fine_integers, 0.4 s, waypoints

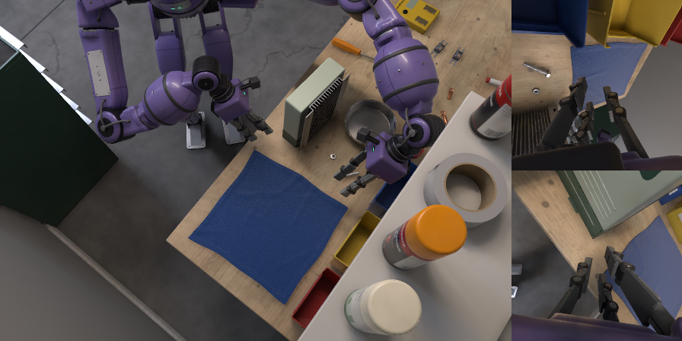R 464 193 966, 30 47 -83, 95 -7 31, 19. L 693 397 1057, 16 -55 -82, 85 -34 40, 26. Camera 991 150 2139, -32 1 -95, 13 99 -3
46420,19316,96570,-20357,-20513,-8717,1888,69301,39664,105708,21793,13193,-2056,2638

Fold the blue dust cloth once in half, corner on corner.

49383,18017,97148,-24259,-17922,-5496,2292,70171,39009,102544,24558,13171,-1284,2637
